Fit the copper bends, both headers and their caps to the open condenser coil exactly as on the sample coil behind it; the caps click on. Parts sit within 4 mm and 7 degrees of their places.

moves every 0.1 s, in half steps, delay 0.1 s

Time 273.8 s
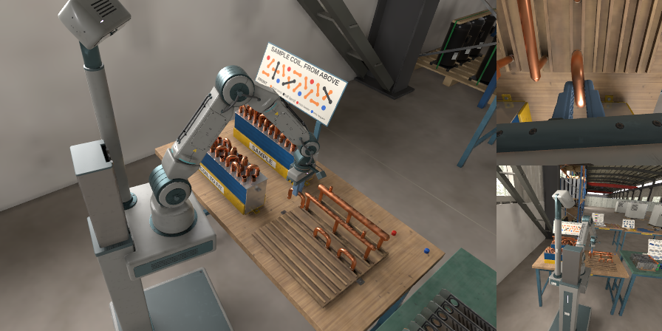C540 R560738500500600500430500428014e497623484

R442420551500464500500
R441422554500464500500
R435424556500464500500
R430432561501464502500
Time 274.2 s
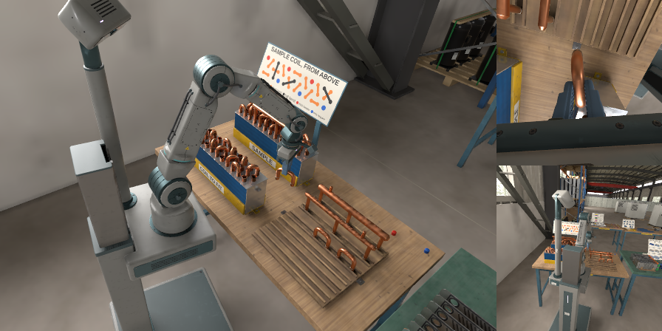C540 R548721511501600500450501413014e482615481

R427444564499464503500
R424458570499464503500
R421472574500464500500
R416484573500464500500
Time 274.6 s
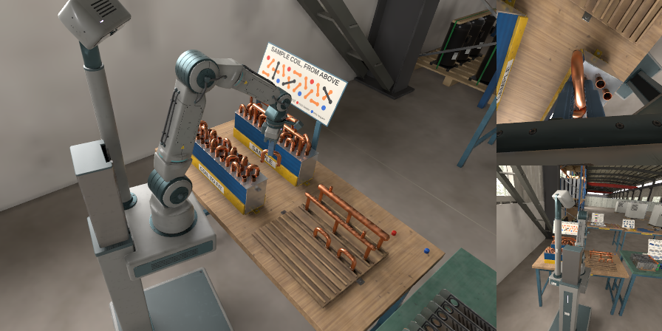C540 R532711525500600500474500403014e471611478

R414492574500466500500
R415498576501466502500
R415500576501464502500
R416500573500464500500
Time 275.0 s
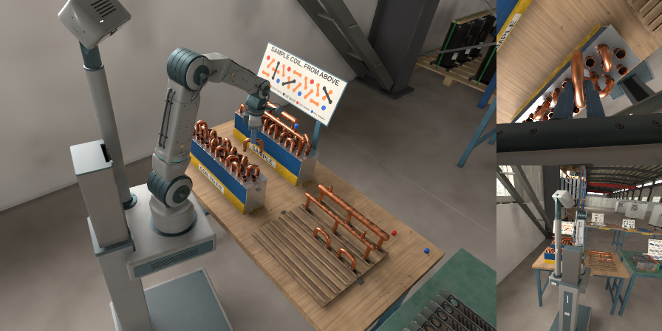C540 R515709540500600500499500400014e466610479

R414500574500464500500
R415502576501464502500
R415502576501464502500
R417500575502464499500
